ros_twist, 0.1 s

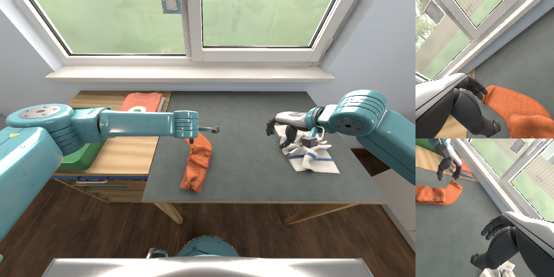R 470 -239 913, 0 0 -100, 93 38 0, 46, tips 15 16 125, 21 77 125, 4 78 125. L 547 76 849, 11 2 -99, -95 -28 -11, 64, tips 14 -7 124, 22 -86 125, 4 -86 126. Base. Head 0 52. Camera 170 0 1291, 62 0 -78, 0 -100 0

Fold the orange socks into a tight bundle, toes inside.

right_twist: {linear: {x: 0.000, y: 0.000, z: 0.000}, angular: {x: 0.00, y: 0.00, z: 0.00}}
right_gripper: {position: 0.046}
right_thumb: {thumb_x: 0.000, thumb_y: 0.000, thumb_z: 0.000}
right_index: {index_x: 0.000, index_y: 0.000, index_z: 0.000}
right_middle: {middle_x: 0.000, middle_y: 0.000, middle_z: 0.000}
left_twist: {linear: {x: 0.107, y: 0.053, z: -0.022}, angular: {x: -0.05, y: 0.10, z: 0.46}}
left_gripper: {position: 0.063}
left_thumb: {thumb_x: 0.009, thumb_y: -0.011, thumb_z: 0.010}
left_index: {index_x: -0.003, index_y: 0.011, index_z: -0.005}
left_middle: {middle_x: 0.000, middle_y: 0.000, middle_z: 0.000}
cmd_vel: {linear: {x: 0.000, y: 0.000}, angular: {z: 0.00}}
head: {pan: 0.00, tilt: 0.00}
